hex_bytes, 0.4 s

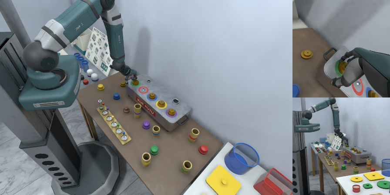R -63 759 883, 0 100 -1, 68 1 73, 39, tips 15 9 124, 22 83 126, 7 43 74. Camera 900, 4 72 69, 100 -6 0

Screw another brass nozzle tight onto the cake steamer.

7678E77F88007F98408EA8008008007E37B3808800800800
